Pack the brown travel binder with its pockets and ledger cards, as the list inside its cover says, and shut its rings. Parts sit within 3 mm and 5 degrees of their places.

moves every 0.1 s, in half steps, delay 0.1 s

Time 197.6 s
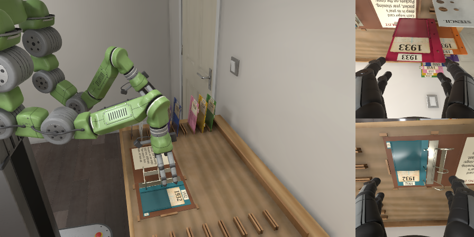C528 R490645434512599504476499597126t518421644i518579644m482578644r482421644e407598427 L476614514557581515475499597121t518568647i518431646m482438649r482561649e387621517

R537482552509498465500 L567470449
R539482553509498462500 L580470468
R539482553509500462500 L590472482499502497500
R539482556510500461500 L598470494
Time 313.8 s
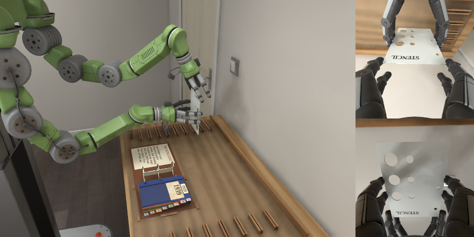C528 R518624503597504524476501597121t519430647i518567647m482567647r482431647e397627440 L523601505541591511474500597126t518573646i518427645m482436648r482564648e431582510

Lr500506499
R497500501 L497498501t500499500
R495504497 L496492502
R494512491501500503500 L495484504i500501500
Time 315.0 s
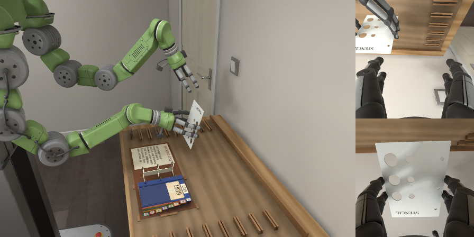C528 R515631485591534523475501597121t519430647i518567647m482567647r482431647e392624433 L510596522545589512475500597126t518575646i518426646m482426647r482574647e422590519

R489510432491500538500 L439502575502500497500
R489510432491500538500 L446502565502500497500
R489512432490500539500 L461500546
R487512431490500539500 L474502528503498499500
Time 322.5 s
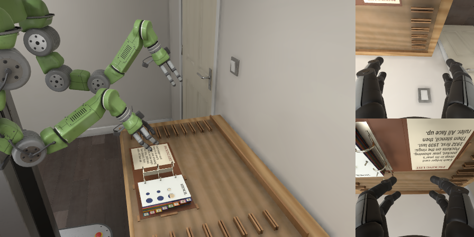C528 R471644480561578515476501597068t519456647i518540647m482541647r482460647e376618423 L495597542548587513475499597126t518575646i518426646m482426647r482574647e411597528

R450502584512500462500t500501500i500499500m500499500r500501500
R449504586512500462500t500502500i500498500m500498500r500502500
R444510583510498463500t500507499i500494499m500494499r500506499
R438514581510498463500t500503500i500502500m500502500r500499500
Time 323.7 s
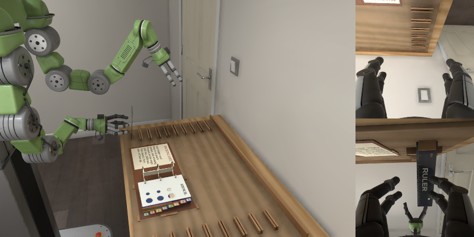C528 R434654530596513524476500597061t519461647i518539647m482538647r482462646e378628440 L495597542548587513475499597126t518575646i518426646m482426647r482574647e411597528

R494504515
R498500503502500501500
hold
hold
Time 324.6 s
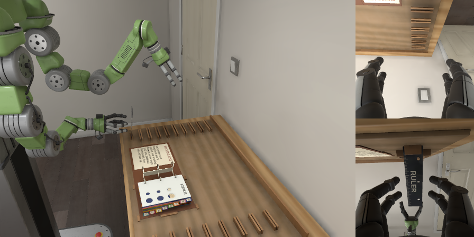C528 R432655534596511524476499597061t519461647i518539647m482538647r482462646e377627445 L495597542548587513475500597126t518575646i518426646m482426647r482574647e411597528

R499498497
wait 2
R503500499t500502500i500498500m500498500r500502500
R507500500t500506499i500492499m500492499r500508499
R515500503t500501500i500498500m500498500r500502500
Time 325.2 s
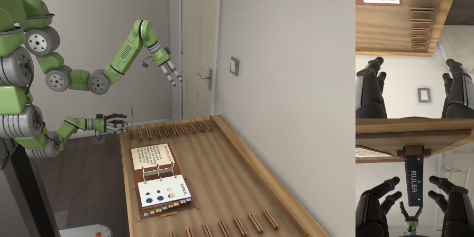C528 R432655534596511524476499597061t519461647i518538647m482538647r482462646e377627445 L495597542548587513475499597126t518575646i518426646m482426647r482574647e411597528

R521502505498500499500t500505499i500493499m500493499r500507499
R525502505t500499500i500502500m500502500r500497500
R524502504
R517500504m500504501r500496501
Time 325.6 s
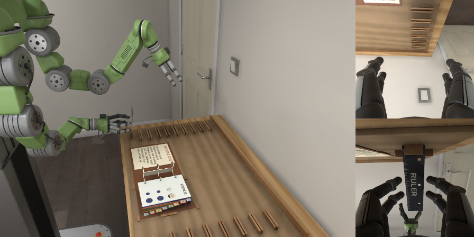C528 R436656535596511524476500597050t519466646i518533646m482532646r482468646e378627446 L495597542548587513475499597126t518575646i518426646m482426647r482574647e411597528

R511500502
hold
hold
hold
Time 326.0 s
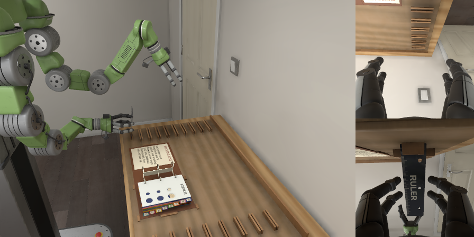C528 R439656536596511524476500597056t519464646i518536646m482536647r482464647e379627447 L495597542548587513475499597126t518575646i518426646m482426647r482574647e411597528

hold
Rt500502501i500498501m500497500r500503500
Rt500505501i500495501m500495500r500505500
Rt500505500m500495500r500505500
Rt500505500i500495500m500495500r500505500
Rt500504499i500496499m500496499r500504499
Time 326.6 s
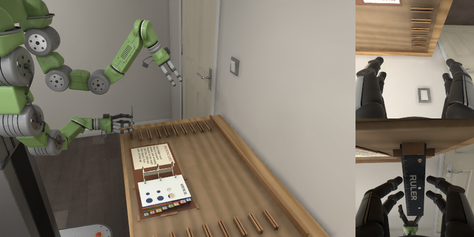C528 R439656536596511524476500597048t519468647i518532647m482533647r482468647e379627447 L495597542548587513475499597126t518575646i518426646m482426647r482574647e411597528

Ri500496499m500496499r500504499
Rr500502500
R499496497t500503500i500496500m500497500r500503500
R499494497
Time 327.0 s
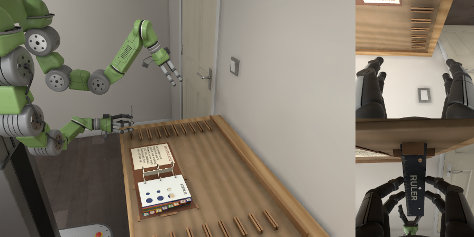C528 R439656536596511524476500597043t519471646i518529646m482530646r482470646e379627447 L495597542548587513475499597126t518575646i518426646m482426647r482574647e411597528

R498490499
R498490499i500497499
R500490500
R501492498t500502499
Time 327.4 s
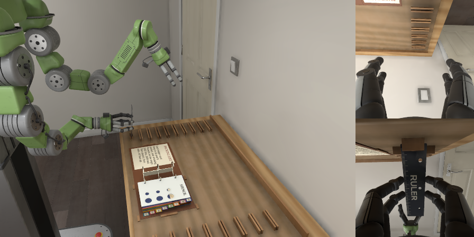C528 R439655536596511524476500597042t519471647i518529647m482529647r482471647e379627447 L495597542548587513475499597126t518575646i518426646m482426647r482574647e411597528

hold
hold
hold
R498492499
R499482497
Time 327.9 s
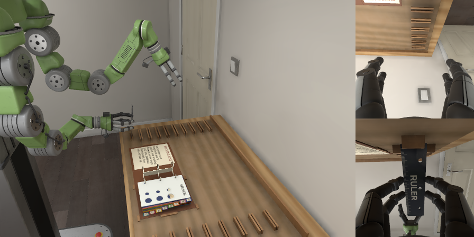C528 R440654536596511524476500597042t519471646i518529646m482529647r482471647e379627447 L495597542548587513475499597126t518575646i518426646m482426647r482574647e411597528

R506472487499500504500
R516466472499500509500
R528468449496500517500
R537474428494500523500
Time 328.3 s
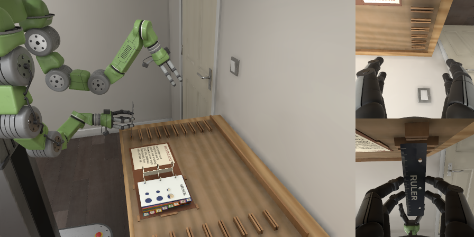C528 R441649534596515524476500597042t519471646i518529646m482529647r482471647e379627443 L495597542548587513475500597126t518575646i518426646m482426647r482574647e411597528

R544480411492500529500
R548484405491500530500
R549486403492500533500
R550488406492500533500
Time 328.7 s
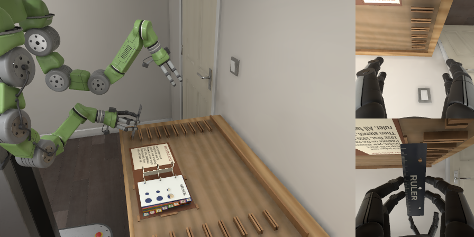C528 R450646517591535524475500597042t519471646i518529646m482529647r482471647e379625427 L495597542548587513475500597126t518575646i518426646m482426647r482574647e411597528

R548490409492500533500
R548492412489500534500
R546494415488500535500
R547494416490500537500
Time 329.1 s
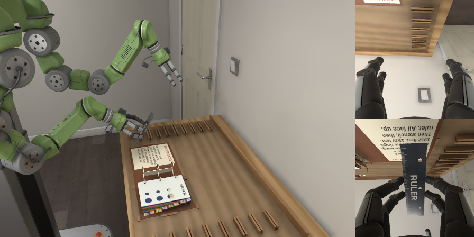C528 R460644498579557521474500597042t519471646i518529646m482529647r482471647e374621418 L495597542548587513475499597126t518575646i518426646m482426647r482574647e411597528

R546494418490502537500
R546496418490502537500
R547496416490500537500
R547498416490500537500
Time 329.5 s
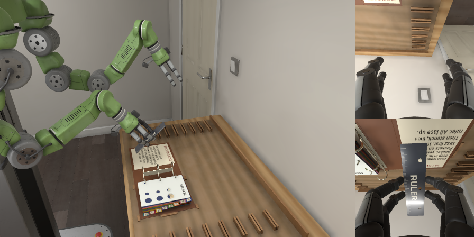C528 R470644480561577516474500597042t519471646i518529646m482529647r482471647e375618423 L495597542548587513475499597126t518575646i518426646m482426647r482574647e411597528

R545498417490502537500
R541502419490502537500
R531508422490500537500
R520512424490500537500
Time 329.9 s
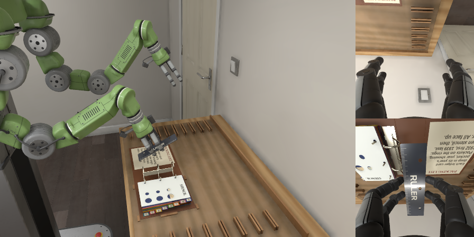C528 R479645463539592511475499597042t519471646i518529646m482529647r482471647e387613429 L495597542548587513475499597126t518575646i518426646m482426647r482574647e411597528

R514514427488500535500
R510518429488500535500
R507526437490500529500
R505534450491502523500
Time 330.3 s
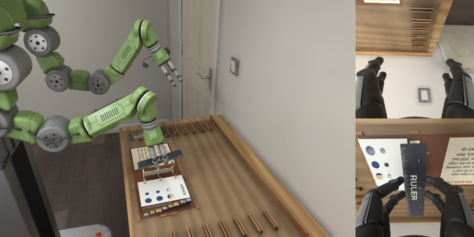C528 R482648447513599504474500597042t519471646i518529646m482529647r482471647e401607430 L495597542548587513475499597126t518575646i518426646m482426647r482574647e411597528

R503542468494502515500
R501546481497500508500
R500538490
R498524496
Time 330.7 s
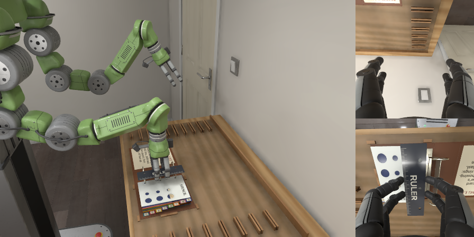C528 R483657439501600500474500597042t519471646i518529646m482529647r482471647e407606429 L495597542548587513475499597126t518575646i518426646m482426647r482574647e411597528

R498510499
R497502501
hold
hold
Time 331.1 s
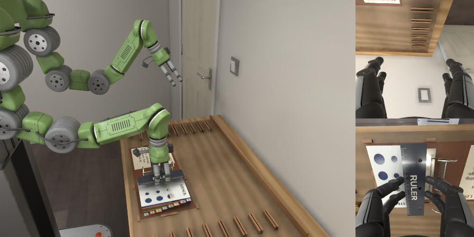C528 R483660439501600500474500597042t519471646i518529646m482529647r482471647e407608429 L495597542548587513475499597126t518575646i518426646m482426647r482574647e411597528

hold
hold
R497498501
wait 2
R497500501
R498502503497500501500
R498508503
R499512502
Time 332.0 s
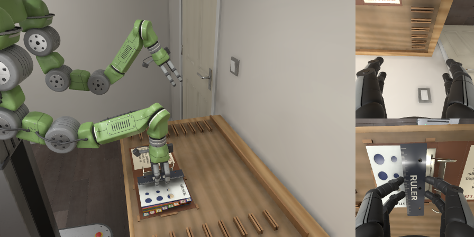C528 R483661439501600499474501597042t519471646i518529646m482529647r482471647e406608430 L495597542548587513475499597126t518575646i518426646m482426647r482574647e411597528

R497514501
R497514501
R497512501
R498506499
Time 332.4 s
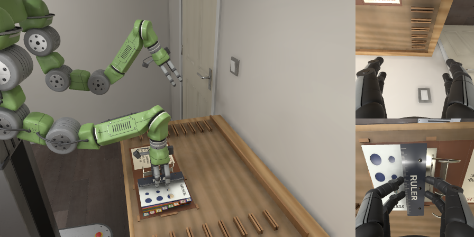C528 R483664439501600499474501597042t519471646i518529646m482529647r482471647e406609430 L495597542548587513475499597126t518575646i518426646m482426647r482574647e411597528

hold
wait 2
Rt500501500i500499500m500498500r500502500
Rt500499500i500499500m500499500r500501500
Ri500501500m500501500r500499500
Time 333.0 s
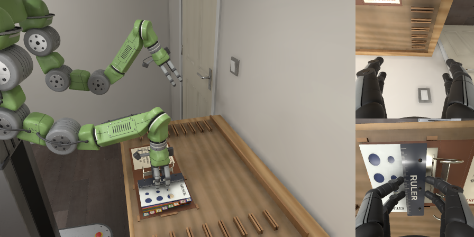C528 R483665439501600499474501597043t519471647i518530647m482530647r482471647e406609430 L495597542548587513475499597126t518575646i518426646m482426647r482574647e411597528

Rt500498500i500502500m500502500r500498500
Rt500498500i500503500m500503500r500497500
Rt500497500i500503500m500504500r500497500
Rt500496500i500504500m500504500r500496500
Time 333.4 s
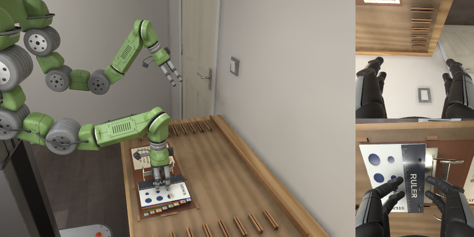C528 R483665439501600499474501597047t519468647i518532647m482532647r482468647e406609430 L495597542548587513475499597126t518575646i518426646m482426647r482574647e411597528

Rt500497500
hold
hold
R497496501
R497488501
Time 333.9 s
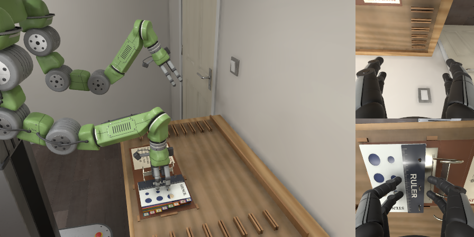C528 R483665439501600499474501597053t519465646i518535647m482535647r482465647e406609430 L495597542548587513475499597126t518575646i518426646m482426647r482574647e411597528

R497474501
R499456502
R498442503e508484503 Le502498501
R497432505e511480502
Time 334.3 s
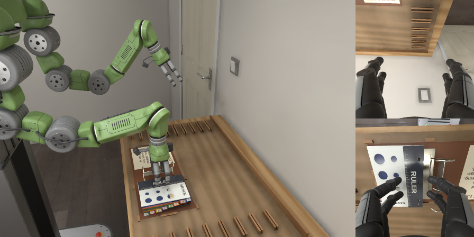C528 R483658439501600499474501597053t519465646i518535647m482535647r482465647e407607430 L495597542548587513475499597126t518575646i518426646m482426647r482574647e411597528

R497440505
R498456503
R496474502500500500500
hold
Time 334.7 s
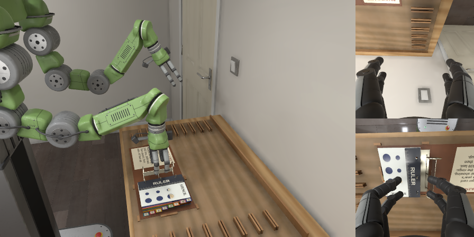C528 R483647440501600499474502597054t519465646i518535647m482535647r482465647e408603430 L495597542548587513475499597126t518575646i518426646m482426647r482574647e410597528

hold
hold
R499502487t500501500i500499500m500499500r500501500 Lt500493501i500506501m500505500r500494500
R498504474t500509499i500487498m500487498r500513498 Lt500487501i500512501m500511500r500489500
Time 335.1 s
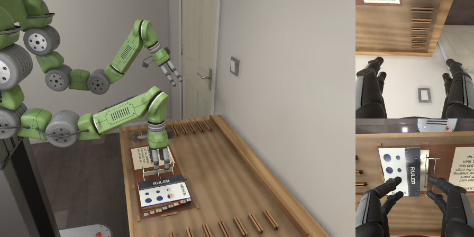C528 R483647440501600499474502597053t519465646i518535647m482535647r482465647e408603430 L495597542548587513475499597126t518574646i518426646m482426647r482574647e410597528

R495510451t500502500i500498500m500498500r500502500 Lt500488500i500512500m500511500r500489500
R491516431t500506499i500491498m500491498r500509498 Lt500491499i500510499m500510499r500490499
R480526426t500499501i500502501m500502501r500497501 Lt500494499i500510499m500510499r500490499
R469536433500502500500i500502501 L497500498t500495500i500511500m500511500r500489500
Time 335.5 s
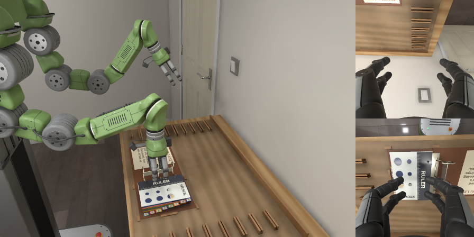C528 R482649429501600499474501597040t519471646i518527645m482527646r482473646e406604427 L495597542548587513475499597102t518559646i518441647m482441647r482559647e410597528

R458544452502502501500 L495506489497500501500t500495500i500512500m500512500r500488500
R456546472m500502500 L492516476495502504500t500494500i500512500m500512500r500488500
R465542488499500502500 L487530452492502509500t500492500i500512500m500512500r500488500
R479536495499500502500 L484544431489502512500t500492500i500512500m500512500r500488500
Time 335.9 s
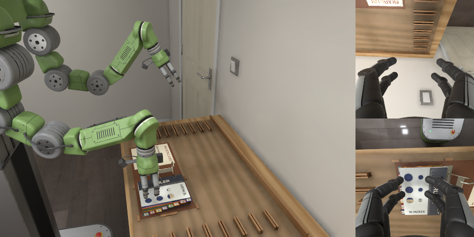C528 R474659420500600500475500597045t519469647i518530647m482530647r482470647e399610425 L494599538547588511475501597081t518552646i518455647m482455647r482545647e410598527

R489526498 L481556414487502513500t500491500i500505500m500505500r500495500
R496518499 L483558408485502514500t500491500i500505500m500505500r500495500
R498512499 L479560406485504514500t500491500i500502500
R500508500 L479560406484504513500t500497500i500507499m500507499r500493499e488518475
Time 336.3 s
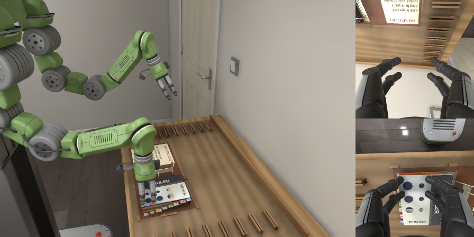C528 R472664420500600500475500597045t519469647i518530647m482531647r482469647e396612425 L490611520538592502476508597061t518541646i518464647m482463647r482537647e407602522

R497506501 L478560408483504515500t500487498i500522495m500523495r500478495
R494508501 L480560409483502515500t500497500i500499500m500499500r500501500
R496510502 L480560409485502514500
L481560407485504514500i500489502r500511502
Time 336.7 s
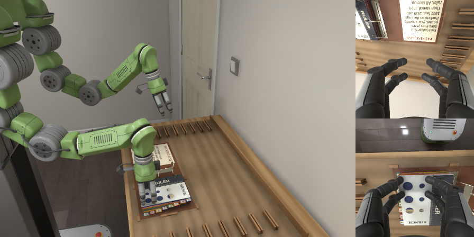C528 R472665420500600500475500597044t519469647i518530646m482530646r482469647e396613425 L486624500528595491476516596044t518532646i518473645m482473645r482527645e405606516

R497510501 L481560407483504515500m500495501
Rt500500499i500502500 L483562408483504515500
L483560408484502513500
Ri500502501 L483560408484502513500
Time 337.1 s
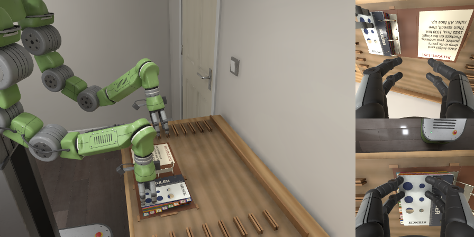C528 R472665420500600500475500597044t519470647i518530646m482530646r482469646e396613425 L482637480517596480477524594053t518535646i518466646m482465647r482534646e405611511

Rm500501501 L484562414487502513500
L488566422488504511500
L495570436491502506500
L502572451493500503500
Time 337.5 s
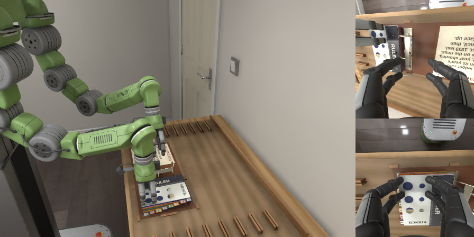C528 R473665419500600500475500597045t519469646i518530646m482531646r482469646e396613425 L479651463508595471476530592053t518535646i518466646m482465647r482534646e405614506

L505566460
L508554467
L507534476
L505518486
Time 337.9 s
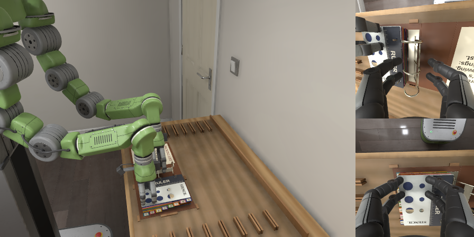C528 R473665419500600500475500597045t519469646i518530646m482531646r482470646e396613425 L480663454507595470475531592053t518535646i518466646m482465647r482534646e405615503

L503508495
hold
Ri500502501
hold
L499498502
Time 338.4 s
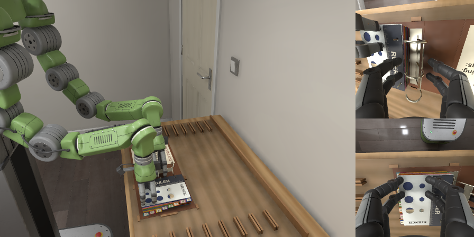C528 R473665419500600500475500597045t519469646i518530646m482531646r482470646e396613425 L480665453508595470476531592053t518535646i518466646m482465647r482534646e406615503

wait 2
L499500497
Ri500502502 L500500493
Rm500501501r500499501 L502498489
L503498488
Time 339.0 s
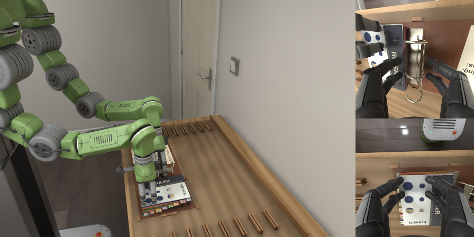C528 R473665419500600500475500597045t519469646i518530646m482531646r482470646e396613425 L480665452508595470475531592053t518535646i518466646m482465647r482534646e406615502

Ri500503501 L502500487
L503500485
L504498483
L504494483
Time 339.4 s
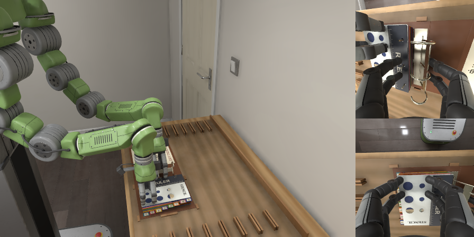C528 R473665419500600500475500597045t519469646i518530647m482530647r482470647e396612425 L481665449508595470475531592054t518536646i518466646m482465647r482535647e407613501

L504492483i500502500m500502500
L504492483t500491499i500510498m500511498r500488498
Ri500504501r500499500 L503492485t500481496i500522494m500523494r500474494
Lt500473492i500533488m500533488r500462488
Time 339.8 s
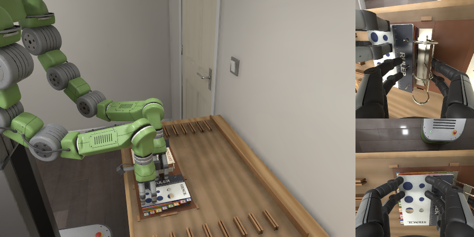C528 R473665420500600500475500597044t519469646i518530647m482530647r482469647e396613425 L482664447508595470475531592053t518538647i518468646m482468647r482538647e408612499

L499498497t500504501i500490502m500490502r500505502
Lt500511503r500512503
L501494491t500514503r500516503
Lt500506501r500509501
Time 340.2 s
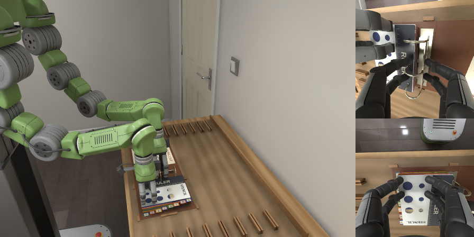C528 R473665420500600500475500597044t519469646i518530647m482530647r482469647e396612425 L482664446508595470475531592040t518531646i518475645m482475645r482530646e409611499

Ri500504501m500502501 Lt500499500m500497500r500501500
R496502502i500504501 L498496506t500503500i500493501m500493500r500503500
R497490501 L495492514t500506500i500491501m500491500r500505500
R501468498m500502500 L493480522i500492500
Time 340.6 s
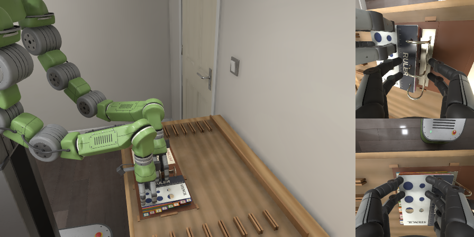C528 R473665419500600500475500597046t519469646i518531647m482531647r482469647e396612425 L482664445508595470476531592056t518536647i518465647m482465647r482538647e409612498

R506446495i500499500m500500499r500501500 L490466529
R513430487i500497499m500499499 L488446535
R522418479 L485430540503500499500
R535410473501500496500 L483422546511498498500
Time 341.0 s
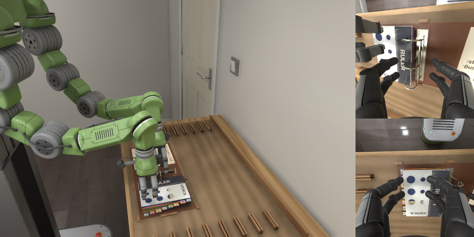C528 R474655418500600500475500597047t519469646i518533647m482531647r482469647e399608424 L481657451508595469476532592070t518542647i518457647m482457647r482543647e407613501

R546408471503500492500 L480420554519498496500
R551414472503500488500i500499500 L475422561525498495500
R551420474504500483500 L472424566531498494500
R541436482503500485500 L472430563532498493500
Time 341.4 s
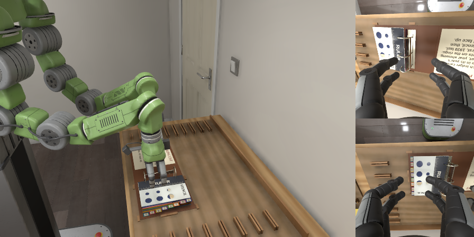C528 R484637412505600502475500597046t519469646i518531647m482531647r482470647e408598422 L477641462511597480475522594070t518543647i518457647m482457647r482543647e405611503

R527454489502500489500 L472436559531498494500
R513476495500500493500 L477450547524500497500
R504490501e508508498 L485466533517500497500
L491482520510500500500
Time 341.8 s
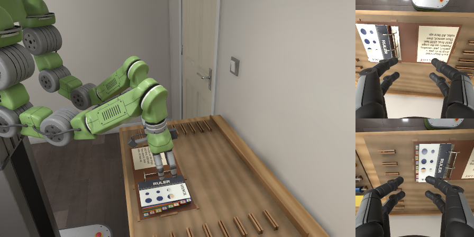C528 R491627409513599504475500597045t519469646i518531647m482531647r482470647e412594420 L472628474516599499475505597070t518543647i518457647m482457647r482543647e401604503

hold
hold
R497500501
hold
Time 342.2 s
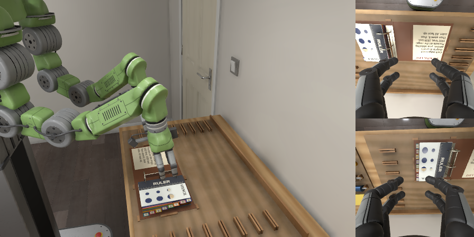C528 R491627409513599503475500597045t519469646i518531647m482531647r482470647e413596420 L472626477517599504475501597070t518543647i518457647m482457647r482543647e400601503

hold
hold
R495498504 Le492488504
L498500503
hold
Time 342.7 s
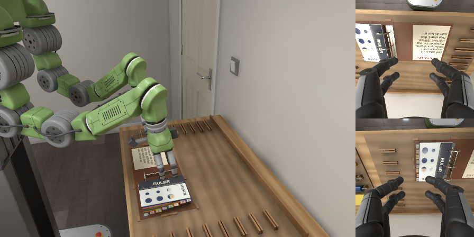C528 R491627409513599503475500597045t519469646i518531647m482531647r482470647e413596420 L472626477516599504475500597070t518543647i518457647m482457647r482543647e400601503

L496498502
hold
hold
hold
